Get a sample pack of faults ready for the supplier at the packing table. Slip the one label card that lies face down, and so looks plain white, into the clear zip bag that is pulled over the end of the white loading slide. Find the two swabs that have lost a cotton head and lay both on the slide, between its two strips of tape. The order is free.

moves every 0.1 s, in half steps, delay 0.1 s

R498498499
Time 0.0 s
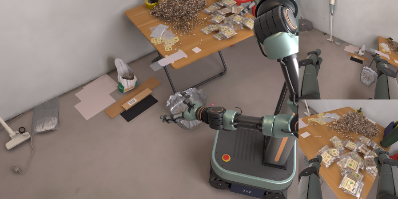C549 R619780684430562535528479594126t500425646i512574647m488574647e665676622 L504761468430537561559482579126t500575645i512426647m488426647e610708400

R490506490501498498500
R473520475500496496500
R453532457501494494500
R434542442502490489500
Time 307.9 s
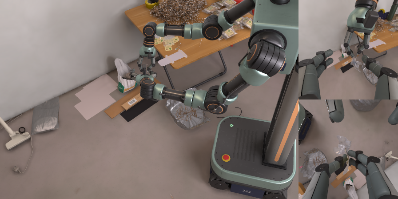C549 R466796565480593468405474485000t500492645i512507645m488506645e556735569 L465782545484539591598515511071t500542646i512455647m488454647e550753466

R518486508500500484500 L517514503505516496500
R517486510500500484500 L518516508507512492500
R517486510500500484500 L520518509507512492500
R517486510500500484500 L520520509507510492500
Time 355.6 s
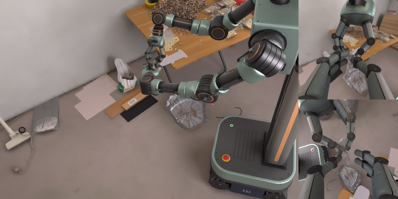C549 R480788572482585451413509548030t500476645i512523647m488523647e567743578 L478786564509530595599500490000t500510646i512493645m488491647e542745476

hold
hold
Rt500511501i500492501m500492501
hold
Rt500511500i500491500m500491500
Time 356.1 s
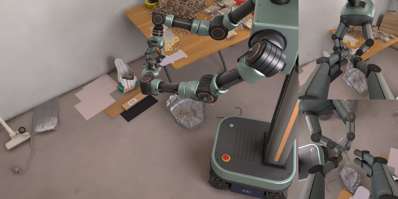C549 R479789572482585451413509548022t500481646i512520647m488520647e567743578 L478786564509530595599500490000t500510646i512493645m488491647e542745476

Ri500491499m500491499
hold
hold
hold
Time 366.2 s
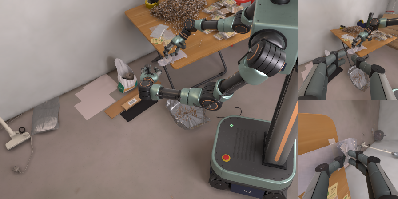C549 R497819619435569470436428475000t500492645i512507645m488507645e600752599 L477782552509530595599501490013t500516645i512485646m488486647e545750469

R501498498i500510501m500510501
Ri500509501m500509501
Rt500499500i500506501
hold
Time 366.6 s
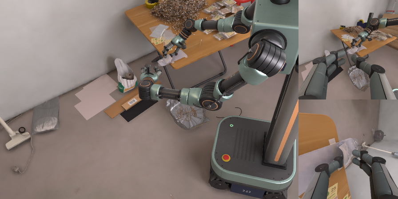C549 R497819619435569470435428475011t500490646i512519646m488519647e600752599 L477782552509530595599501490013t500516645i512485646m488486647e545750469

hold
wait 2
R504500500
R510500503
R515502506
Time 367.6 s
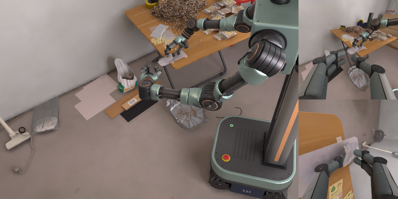C549 R501820621435569470435428475014t500489646i512521647m488521647e603752600 L477782552509530595599501490013t500516645i512485646m488486647e545750469

R518492508
R515490506
R511490504
R508492502
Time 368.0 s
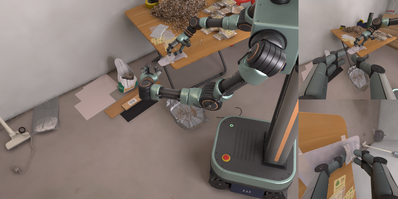C549 R505819623435569470435428475014t500489646i512521647m488521647e607752602 L477782552509530595599501490013t500516645i512485646m488486647e545750469

hold
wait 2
Ri500512501m500512501
Ri500517503m500517503
Ri500517502m500517502
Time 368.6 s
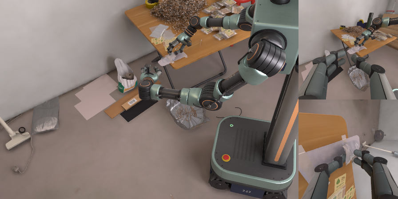C549 R505819624435569470435428475017t500489646i512523647m488523647e608751602 L477782552509530595599501490013t500516645i512485646m488486647e545750469

Ri500517501m500517501
Ri500517500m500517500
Ri500517499m500517499
Ri500517498m500517498
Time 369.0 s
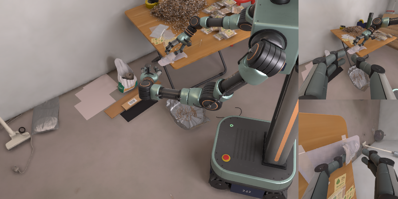C549 R505819624435569470435428475038t500489646i512545649m488545650e608751602 L477782552509530595599501490013t500516645i512485646m488486647e545750469

Ri500515498m500515498
Ri500511498m500512498
Ri500509499m500509499
Ri500506499
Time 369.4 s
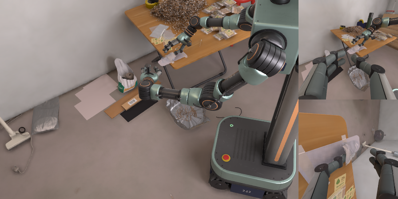C549 R505819624435569470435428475057t500489646i512563648m488564648e608751602 L477782552509530595599501490013t500516645i512485646m488486647e545750469

hold
hold
R502498497504500493500
R502498497506500485500
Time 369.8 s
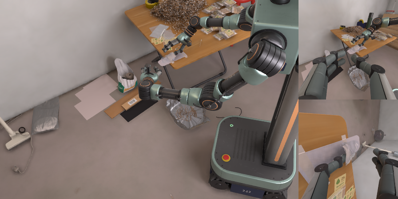C549 R505819624435570470435428475062t500489646i512569647m488569647e608751602 L477782552509530595599501490013t500516645i512485646m488486647e545750469

R500496496510502474500
R500496496514504464500
R503498495518506457500
R506498497519506451500
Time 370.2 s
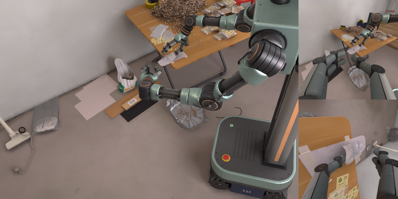C549 R506819623451584478421446470062t500489646i512569647m488569647e604752601 L477782552509530595599501490013t500516645i512485646m488486647e545750469

R510500499520506449500
R513502498519506451500
R514502496519504455500
R514500496516504463500
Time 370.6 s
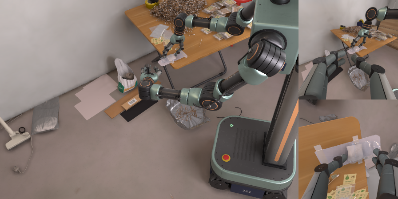C549 R509820623484598493407482469062t500489646i512569647m488569647e591751595 L477782552509530595599501490013t500516645i512485646m488486647e545750469

R509502496511504472500
R505502499505502482500
R503500499503500490500
hold
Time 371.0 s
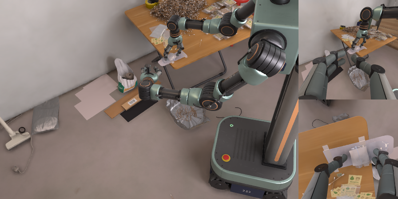C549 R511821623502600500405502470062t500489646i512569647m488569647e582748591 L477782552509530595599501490013t500516645i512485646m488486647e545750469

hold
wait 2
Rt500489500
Rt500486501
Rt500485501
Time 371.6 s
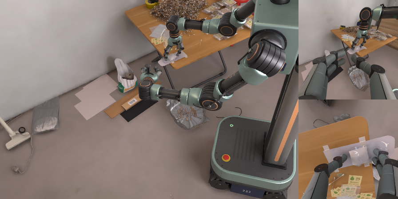C549 R511821623503600501405503470064t500487646i512569647m488569647e581748591 L477782552509530595599501490013t500516645i512485646m488486647e545750469

Rt500484501
Rt500484500
Rt500484499
Rt500487499
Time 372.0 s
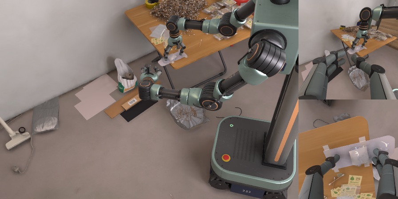C549 R511821623503600501405503470084t500467647i512569647m488569647e581748591 L477782552509530595599501490013t500516645i512485646m488486647e545750469

Rt500492499
hold
Rt500500499
hold
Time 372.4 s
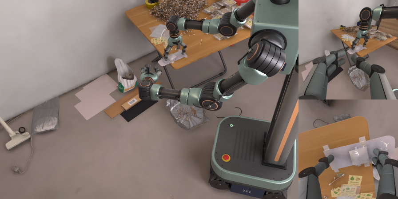C549 R511821623503600501405503470096t500455646i512569647m488569647e581748591 L477782552509530595599501490013t500516645i512485646m488486647e545750469

Rt500502500
R501496498t500491501i500496500m500497500
R498494499t500497501i500488500m500489500
R497492498500496500500t500498500i500488500
R490490497500492500500i500489499m500490499
R485490494502490501500i500489500m500490500
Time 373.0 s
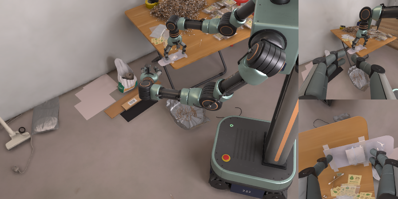C549 R510821623503600501405503469090t500452646i512559647m488560647e580748591 L477782552509530595599501490013t500516645i512485646m488486647e545750469

R481490494503488499500i500490500m500490500
R480492495501486498500t500489500i500494500m500496500
R478496494501486498500i500496500m500496500
R481500494501488498500t500496500i500499500m500500499
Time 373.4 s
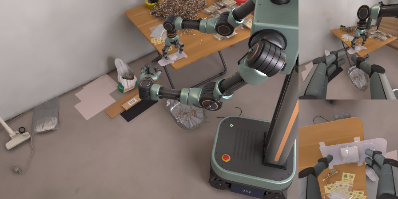C549 R507819622503600502408504462080t500453646i512549647m488550647e576746590 L477782552509530595599501490013t500516645i512485646m488486647e545750469

R485500494501490498500t500509500i500494500m500495500
R490500497500492500500t500507500i500499500m500498500
R495500497t500507500i500496500m500496500
Rt500511500i500492500m500491500
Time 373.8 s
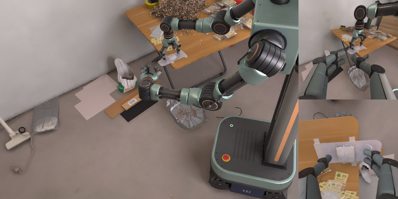C549 R502820621504600503412505454078t500451646i512544646m488547647e571743589 L477782552509530595599501490013t500516645i512485646m488486647e545750469

Rt500499500i500498500m500499500
Rt500498500i500504500m500502500
Ri500506500
hold
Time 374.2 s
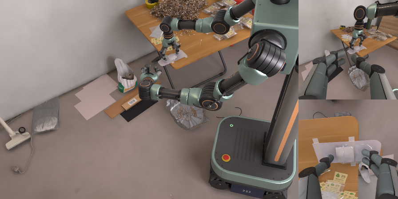C549 R502820621504600502412505453072t500454646i512542647m488544647e571743589 L477782552509530595599501490013t500516645i512485646m488486647e545750469

hold
hold
R499500497
R497504498
R497504498
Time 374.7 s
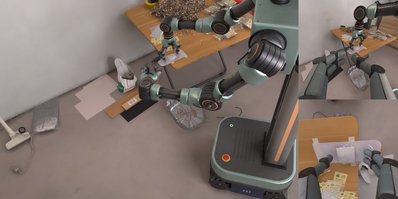C549 R502820621504600502412505453076t500453646i512546647m488546647e571743589 L477782552509530595599501490013t500516645i512485646m488486647e545750469

R501504498
R504504498
R503504499
hold
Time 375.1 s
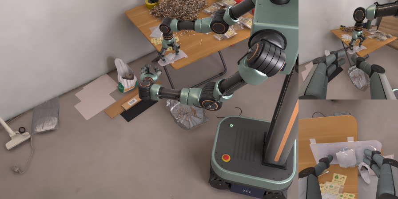C549 R502822621504600502412505453076t500453646i512546647m488546647e570742589 L477782552509530595599501490013t500516645i512485646m488486647e545750469

R503498499
hold
hold
hold
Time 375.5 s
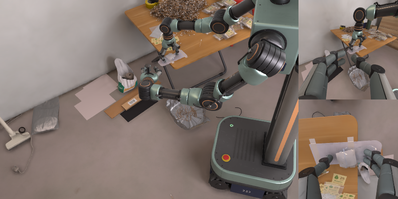C549 R502822621504600502412505453076t500453646i512546646m488546647e570742589 L477782552509530595599501490013t500516645i512485646m488486647e545750469

hold
R501498498
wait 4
Rm500501500
hold
hold
hold
R503496499
R503492499i500501501
R502488501501498498500
R500488500501494498500i500499500m500499500
R499490502501488498500i500499500
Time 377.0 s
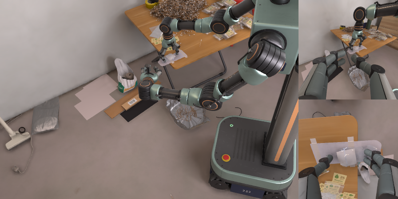C549 R502821621504600503412505453077t500453646i512547647m488546647e570742589 L477782552509530595599501490013t500516645i512485646m488486647e545750469

R498494503502484497500
R498496503502484497500
R496498502501486498500
R499500502501492498500
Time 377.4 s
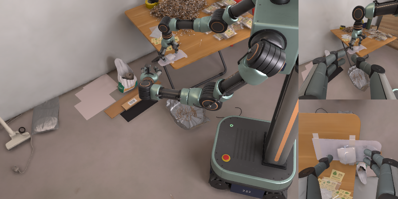C549 R501820622506600504418507444076t500453646i512546647m488546647e568740589 L477782552509530595599501490013t500516645i512485646m488486647e545750469

R502502501
R503504499
R502502501
R501502498
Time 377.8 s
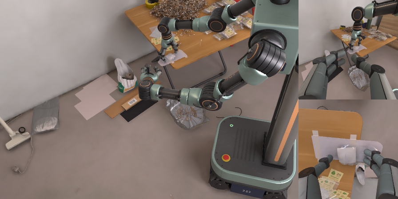C549 R501821622507600505420508441076t500453646i512546647m488546647e567739589 L477782552509530595599501490013t500516645i512485646m488486647e545750469

hold
R504500498
R503502499
Ri500500499
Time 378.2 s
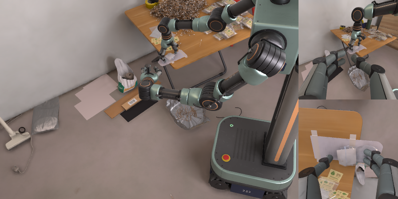C549 R500821622506600505420508441076t500453646i512546647m488546647e566739589 L477782552509530595599501490013t500516645i512485646m488486647e545750469

Rm500501500
hold
Ri500501500
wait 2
Rt500514499
hold
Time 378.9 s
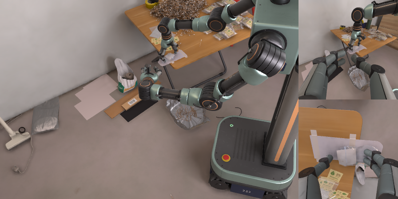C549 R500822622506600505420508441076t500453646i512546646m488546646e566738589 L477782552509530595599501490013t500516645i512485646m488486647e545750469

hold
Rt500504500
hold
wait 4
R504498498502498497500
